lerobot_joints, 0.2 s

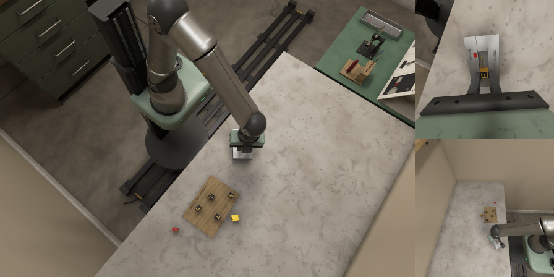R joints 0 10 -2 122 0 48 50, 437 -15 901, 0 0 -100, 79 61 0, 19. Torso joints 416. Camera 518 -323 1790, -22 27 -94, 78 62 0
{"j1.pos": 0.5, "j2.pos": 9.7, "j3.pos": -1.8, "j4.pos": 121.7, "j5.pos": 0.2, "j6.pos": 48.4, "j7.pos": 50.0, "grip.pos": 17, "t1.pos": 415.6}

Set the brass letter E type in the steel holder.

{"j1.pos": 0.5, "j2.pos": 9.7, "j3.pos": -1.7, "j4.pos": 121.8, "j5.pos": 0.2, "j6.pos": 48.2, "j7.pos": 50.0, "grip.pos": 0, "t1.pos": 415.6}
